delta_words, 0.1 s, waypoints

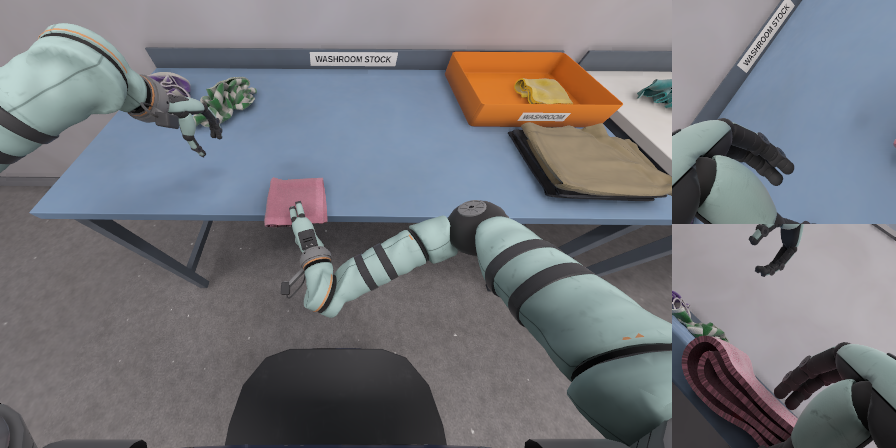R -91 465 297, -24 61 75, -19 -79 59, 43, tips 13 11 105, 18 67 105, 4 67 105. L -266 311 391, 0 100 1, -26 1 -96, 44, tips 13 -11 105, 18 -68 106, 3 -68 105. Base. Head 0 46. Camera 1274, 0 85 52, 100 0 0

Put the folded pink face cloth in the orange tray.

R up 1 tipaway 0 close 1t500500500i500501501m500500501 L right 1 tipaway 0 open 1t500500500i500500500m500500500 B499501500
